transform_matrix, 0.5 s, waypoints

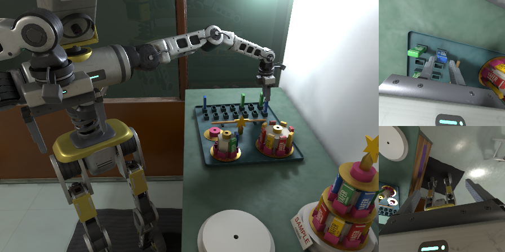R 389 -108 1220, 0 0 -100, 0 -100 0, 110. L 152 801 932, 7 12 -99, 86 -51 0, 35. Base. Camera 887 -159 1525, -69 47 -55, 57 82 -2
right matrix: 1.000 -0.001 0.000 0.389 -0.001 -1.000 0.001 -0.108 0.000 -0.001 -1.000 1.220; gripper: 0.110
left matrix: 0.505 0.860 0.070 0.152 0.852 -0.510 0.116 0.801 0.136 0.001 -0.991 0.932; gripper: 0.035
base: 0.000 0.000 0.000

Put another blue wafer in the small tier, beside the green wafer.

left matrix: 0.505 0.860 0.070 0.153 0.852 -0.510 0.118 0.802 0.137 0.001 -0.991 0.914
